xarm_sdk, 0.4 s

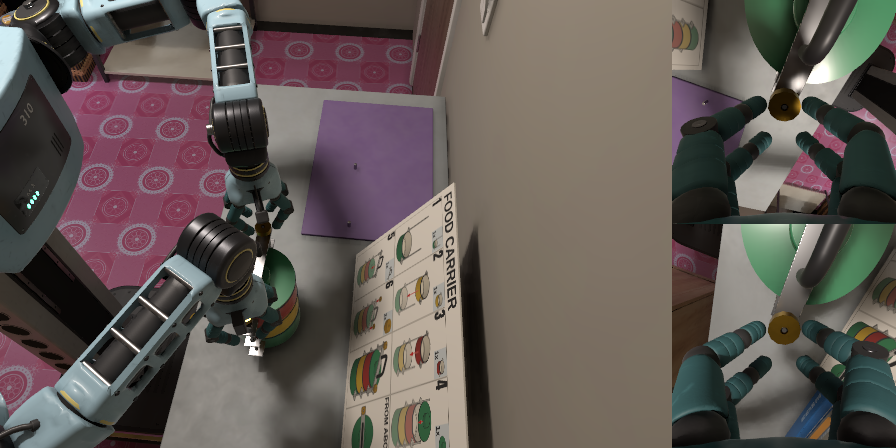R 457 -174 200, 0 0 -100, 93 36 0, 30, tips 18 -23 131, 19 23 131, -19 20 130, -19 -20 130. L 446 20 199, 0 0 -100, -93 -36 0, 29, tips 19 23 131, 19 -23 131, -19 -19 130, -19 19 130. Base. Camera 617 -453 916, -5 55 -83, 100 9 0
right.set_servo_cartesian([457.1, -174.3, 199.9, -179.9, -0.3, 111.0])
right.set_gripper_position(230)
right.move_thumb(18.1, -23.1, 131.0)
right.move_index(18.6, 23.4, 130.8)
right.move_middle(-18.6, 19.6, 130.1)
right.move_ring(-18.6, -19.8, 130.0)
left.set_servo_cartesian([446.2, 19.9, 199.2, -179.8, 0.0, -68.9])
left.set_gripper_position(224)
left.move_thumb(18.6, 22.9, 131.1)
left.move_index(18.6, -22.7, 131.1)
left.move_middle(-18.6, -19.4, 129.8)
left.move_ring(-18.6, 19.5, 130.2)
base.move(0.0, 0.0, 0.0)

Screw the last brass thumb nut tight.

right.set_servo_cartesian([463.6, -170.1, 199.3, -180.3, -0.2, 135.1])
right.set_gripper_position(234)
right.move_thumb(18.1, -23.0, 131.0)
right.move_index(18.6, 23.6, 130.8)
right.move_middle(-18.6, 22.4, 130.8)
right.move_ring(-18.6, -22.0, 130.6)
left.set_servo_cartesian([440.0, 15.9, 199.5, -179.8, 0.1, -45.0])
left.move_thumb(18.6, 22.9, 131.2)
left.move_index(18.6, -22.8, 131.1)
left.move_middle(-18.6, -22.3, 130.6)
left.move_ring(-18.6, 21.9, 130.9)
